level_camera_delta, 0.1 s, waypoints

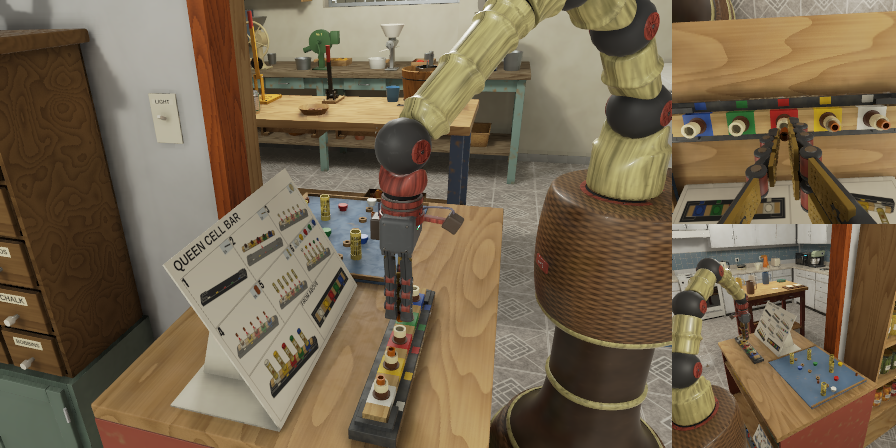R 90 487 725, 0 100 0, -31 0 -95, 10. Base. Camera 595, -2 42 91, 100 4 0

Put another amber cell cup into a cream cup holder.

R500509500500500500497 B500500500
